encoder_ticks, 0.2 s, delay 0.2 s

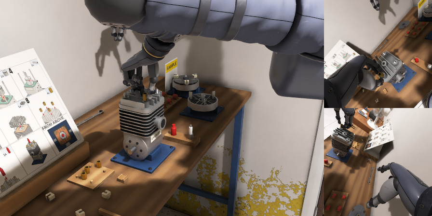R joints 108 56 -113 75 131 -60 -55, 601 -325 1093, 0 -1 -100, 48 88 0, 96, tips 15 -12 123, 24 104 125, 7 106 125, -10 40 66, -21 39 59. L joints 103 30 -113 125 52 -58 81, 445 16 1020, -1 0 -100, -87 50 1, 19, tips 15 -30 124, 24 -64 126, 7 -64 126, -10 -41 66, -22 -39 60. Torso joints 755. Base. Camera 176 841 1380, 24 -88 -42, -97 -25 -1
3273,2691,761,2900,3537,1361,1427,96,15,-12,123,24,104,125,7,106,125,-10,40,66,-21,39,59,3225,2384,763,3473,2638,1385,2967,19,15,-30,124,24,-64,126,7,-64,126,-10,-41,66,-22,-39,60,755,0,0,2048

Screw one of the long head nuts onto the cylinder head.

3273,2691,761,2901,3536,1361,1427,96,15,-12,123,24,105,124,7,106,125,-10,40,66,-21,39,59,3197,2191,815,3391,2767,981,3522,19,15,-30,124,24,-64,126,7,-64,126,-10,-40,65,-21,-39,60,755,0,0,2048
